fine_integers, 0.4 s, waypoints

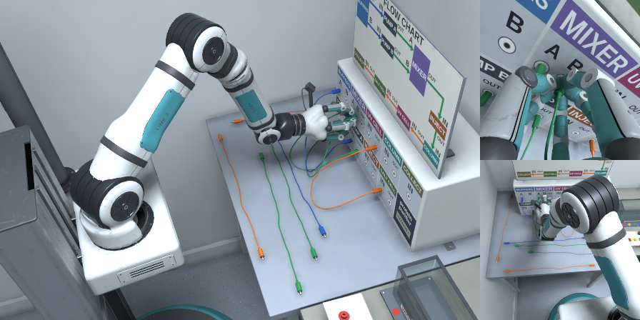R 723 195 163, 98 -7 -19, -12 -95 -30, 6, tips 0 -11 143, 11 -3 143, 7 8 143, -5 9 142, -11 -4 142. Camera 163 -771 1170, 16 68 -72, 94 -33 -10
72349,19537,16271,-22751,4327,-18884,569,0,-1149,14305,1108,-317,14305,675,790,14279,-494,945,14216,-1088,-373,14237

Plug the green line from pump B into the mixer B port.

72571,19463,16256,-22714,4363,-18902,838,0,150,13407,-744,282,12856,-521,-812,12831,556,-653,12819,761,226,12840
